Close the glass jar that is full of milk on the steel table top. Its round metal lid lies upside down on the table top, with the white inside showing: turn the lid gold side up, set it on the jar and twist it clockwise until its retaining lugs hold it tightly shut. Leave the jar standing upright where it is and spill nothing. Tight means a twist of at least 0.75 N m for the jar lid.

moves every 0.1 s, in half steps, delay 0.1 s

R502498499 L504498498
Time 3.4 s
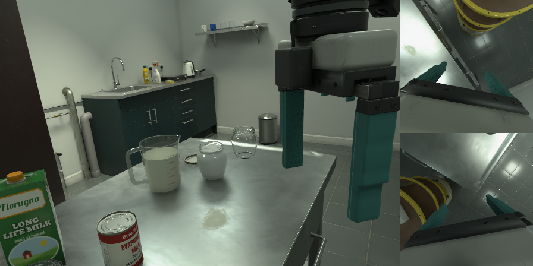C517 R606547471500600500479500598110e625449391 L531540318500600500520500402110e611452286

R487498500501504502500
R460500506501508502500
R433502511500512504500
R413504516501516506500
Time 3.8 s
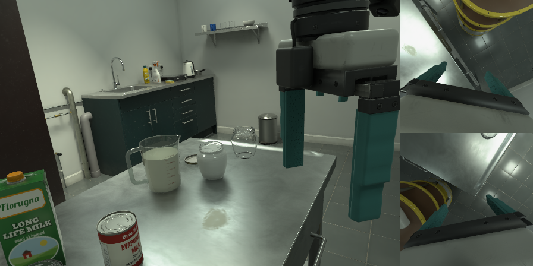C517 R597548473499600500485500599110e622450393 L531540318500600500520500402110e611452287

R402504517501518506500 L502500499
R399506516501518506500
R401510515501518506500
R402512517502516508500
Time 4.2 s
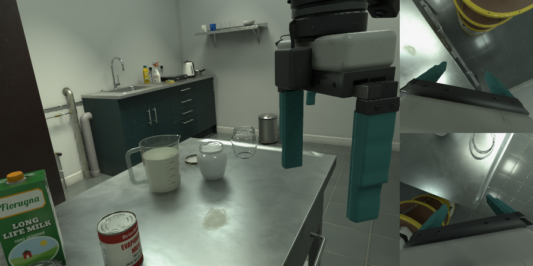C517 R575550477495600501499499600110e615454401 L531540318500600500520500402110e611452287

R402512517502516508500
R402514517501518506500
R402516517501518506500
R402518517504518507500
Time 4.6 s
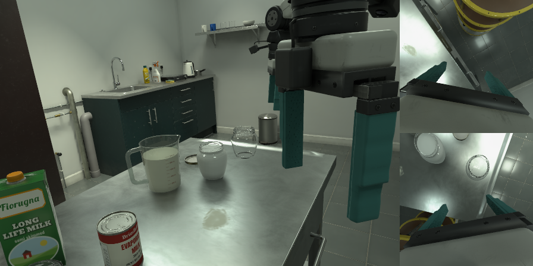C517 R553553482491600503512498599110e605460408 L531540318500600500520500402110e611452287

R402520517504518507500
R402522517502518508500
R402524517502518508500
R404524516502518508500
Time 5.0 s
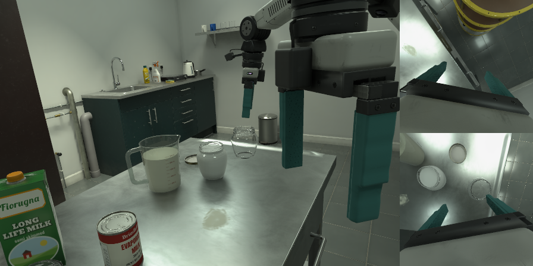C517 R531558486487599506526498596110e592469414 L531540318500600500520500402110e611452286

R405526518502520508500
R408528519502522508500
R408534519502524508500
R408536516503524510500
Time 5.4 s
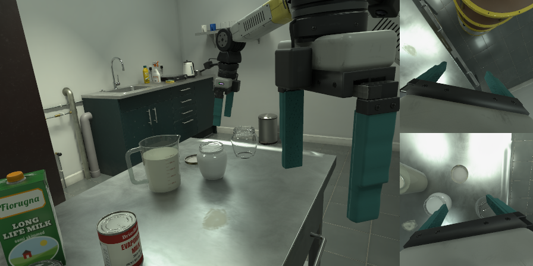C517 R509565490483598509542499591110e579482419 L531540318500600500520500402110e611452286

R417540516503522510500
R431540515502518508500
R452536512503512505500 L504498498
R472530506
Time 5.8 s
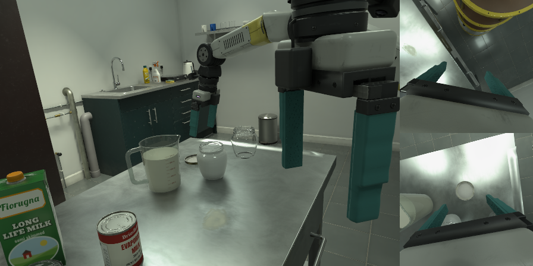C517 R493575494480597513554500584110e569496422 L531540318500600500520500402110e612452286

R488518502501500502500
R498506501
hold
hold
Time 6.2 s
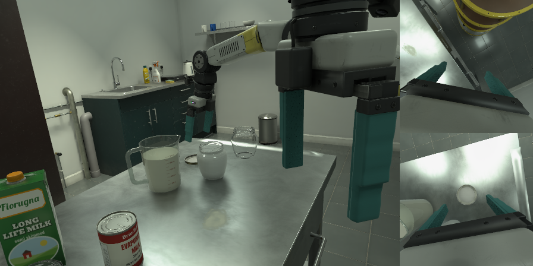C517 R492577494480597513554500584110e567498423 L531540318500600500520500402110e612452286

hold
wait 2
R505496497
hold
hold
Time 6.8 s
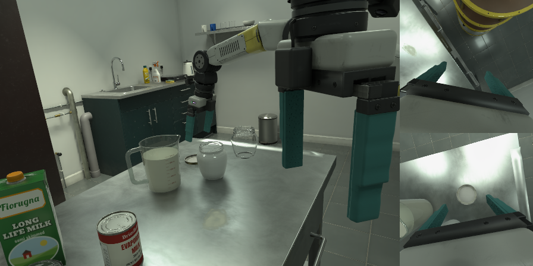C517 R492577494480597513554500584110e568498423 L531540318500600500520500402110e611452286

hold
R497522504
R492550507
R487572509
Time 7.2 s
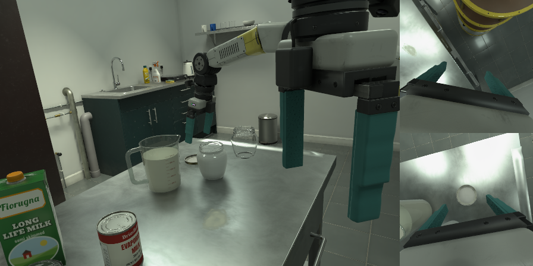C517 R490585495480597513554500584110e566502424 L531540318500600500520500402110e611452286

R485576510
R489568508
R492552507
R495534503
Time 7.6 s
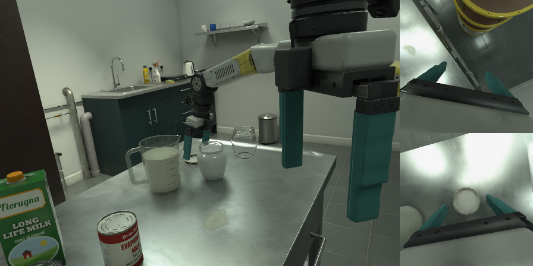C517 R488599497480597513554500584110e563513427 L531540318500600500520500402110e612452286

R496522502
R500508500
hold
hold
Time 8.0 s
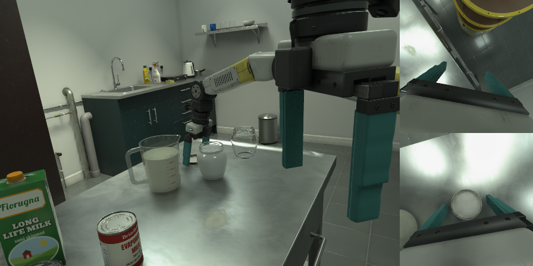C517 R487601498480597513554500584110e562516428 L531540318500600500520500402110e612452286

hold
R502498499500500500464
hold
R504498498
hold
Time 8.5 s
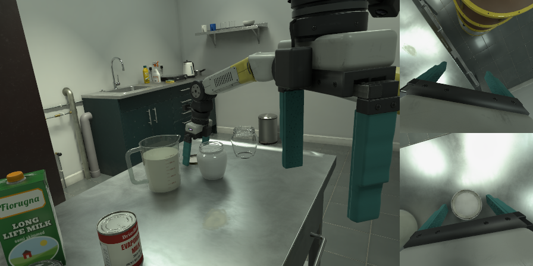C517 R487601498480597513554500584106e562516428 L531540318500600500520500402110e612452286

hold
hold
hold
Le498500513
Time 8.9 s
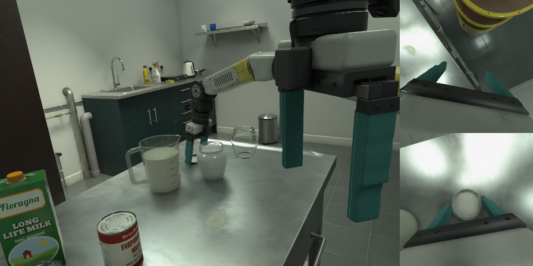C517 R487601498480597513554500584082e562516428 L531540318500600500520500402110e612452286

Le502500524
Le504500528
Le502500529
Le503500530
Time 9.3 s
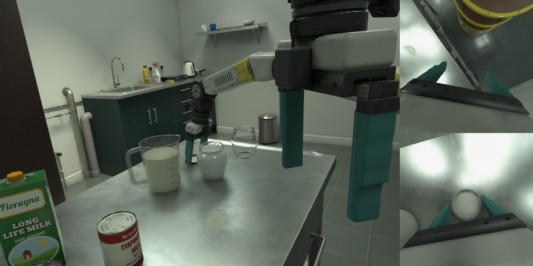C517 R487601498480597513554500584082e562516428 L531540318500600500520500402110e613451291

Le503500530
Le503502530
R504496498 L503500501e504502532
R504482498 L506502519503502505500e510500522
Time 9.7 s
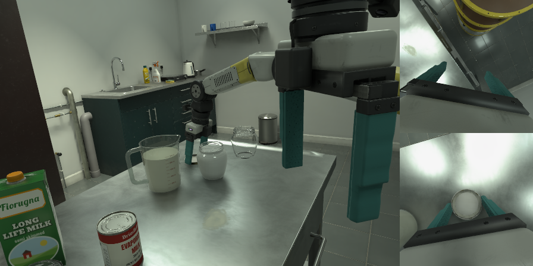C517 R487601498480597513554500584082e562516428 L531540318500600500520500402110e615451298

R504464498 L510506543506504511500
R504444495 L515510569511504517500
R506432490 L517512593515506524500
R510426485500490496500 L518514604516508525500
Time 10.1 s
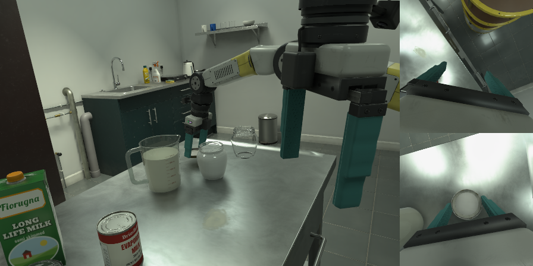C517 R487590497480597513554500584082e564510427 L533543333488599508516510402110e621449298

R514428483501480490500 L517514607519510526500
R515432478500474488500 L513514607520510528500
R517436473500472487500 L513514607520510528500
R521438468500472487500 L515512606521510530500
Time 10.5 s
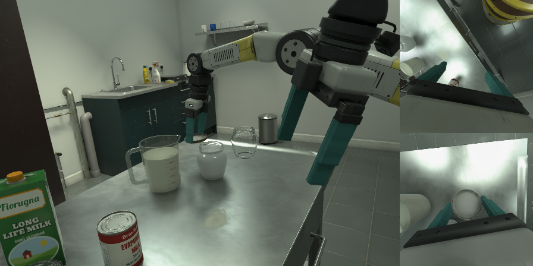C517 R490576493485598510538496593082e564506425 L536546357470593523506525403110e626448299

R524444464501472486500 L511512603522510531500
R527448462502470487500 L509512600522510531500
R530452459500470487500 L508512598521510530500
R531458453500472487500 L508510594521510530500
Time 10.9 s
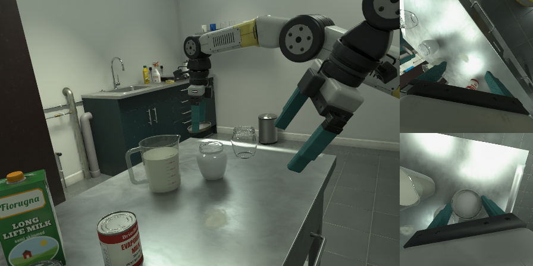C517 R496563484494599508513492599082e566497420 L538549382452578541489541409110e628449305

R530462451501472486500 L505508588522510531500
R533466448501470486500 L503508580522510531500
R535472447501470486500 L501508577522510531500
R538476445500472487500 L500506575522510531500
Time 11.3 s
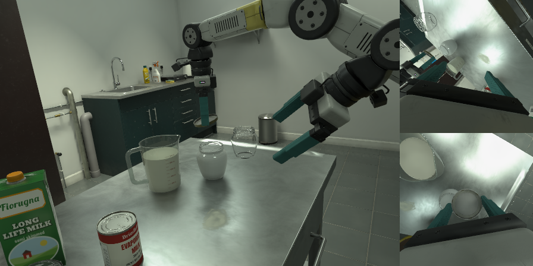C517 R501558474501600509492491599082e569485413 L538551398441560554475549417110e628452317

R539480442500472487500 L498506572522510531500
R538484440501472486500 L494504565520510532500
R540486439501472486500 L493504558519510531500
R541490437501472486500 L492504557521510530500
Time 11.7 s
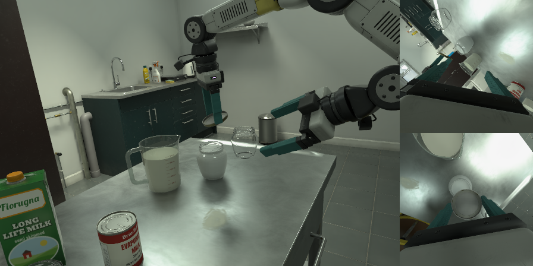C517 R510554460510599511467493594082e575474404 L537553414434534567455553429110e624459331

R541492437500470487500 L492504552522510531500e453552564
R540496435500470487500 L491504546522510531500e441556555
R541500434501472486500 L488502541521510530500e436560546
R537502439501474486500 L489502534519508526500e437556535
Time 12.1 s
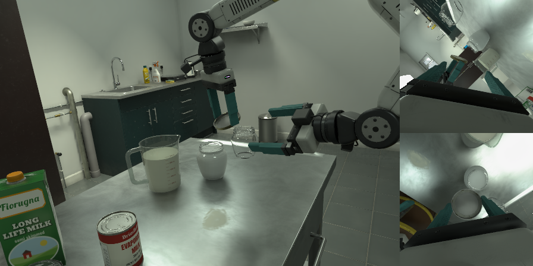C517 R519554446517597515447496584082e582465397 L534554425435508575438552441110e613470343

R535502447500478488500 L489502526513506520500e444548522
R530502459500482491500 L491502516508504511500e461532512
R521500468499486494500 L494502510
R513500482 L497502506
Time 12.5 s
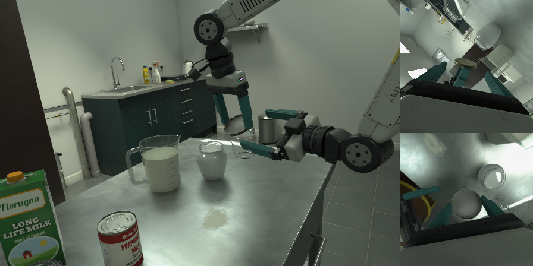C517 R524555438521596518436500577082e586461392 L532555429436500577434550445110e605477346

hold
R504498498500500500500
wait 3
L504496498
L504496495
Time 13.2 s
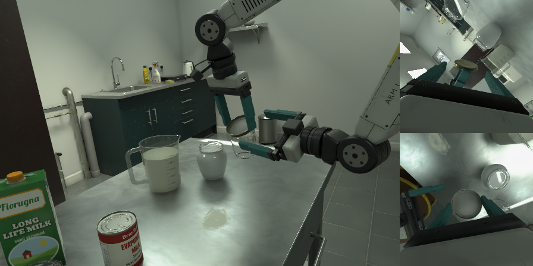C517 R524555438521596517436500577082e587461392 L532555429436500577434550445110e605477346

hold
L504498498
hold
hold
L485498519
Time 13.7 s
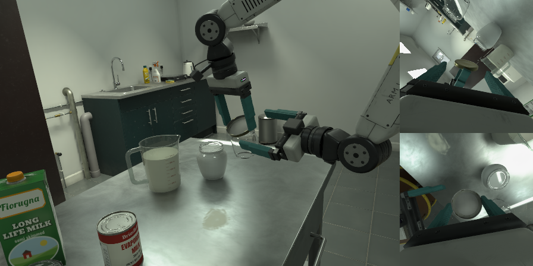C517 R524555438521596517436500577082e587461392 L532555428436500577434550445110e605477346

L467498541
L463498545498500501500e475524509
L469498540
L475496530
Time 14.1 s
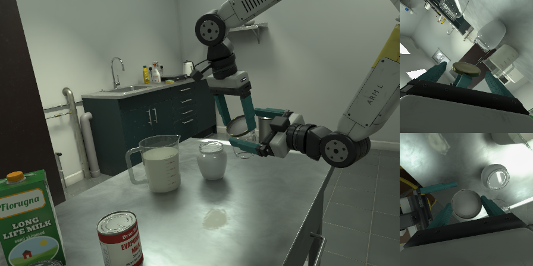C517 R524555438521596518436500577082e587461392 L525554438436500577433550444110e601481348

L484498520
L492498511
hold
hold
